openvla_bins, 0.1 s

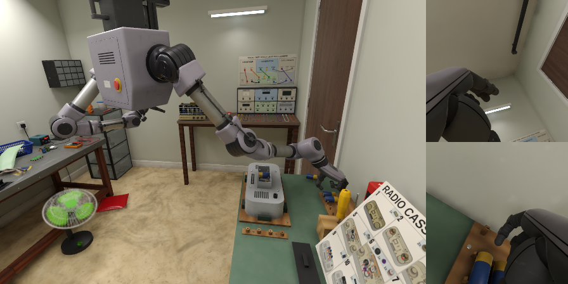R 510 208 922, 4 93 35, 95 8 -32, 38, tips 15 10 116, 24 82 116, 5 43 74, -11 40 66, -27 37 59. L -295 -241 1264, 76 -10 64, -4 98 20, 96, tips 15 12 123, 26 -105 124, 5 -106 125, -16 -106 122, -40 -102 103. Base. Camera 590, -4 -93 -35

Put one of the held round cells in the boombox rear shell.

128 131 130 128 128 128 101 128 128 128 128 128 128 128 128 128 128 128 128 128 128 128 128 128 128 128 128 128 255 128 128 128 128 128 128 128 128 128 128 128 128 128 128 128 128 128 128
